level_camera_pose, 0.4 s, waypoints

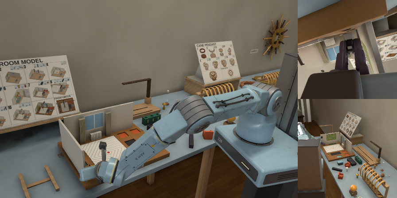R -180 674 803, -55 52 65, -80 -12 -58, 11. Base. Camera 702, 3 40 92, 100 -7 0
R455668451445552565420488442011 B500500500

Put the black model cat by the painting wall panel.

R456670451446553565420489442000
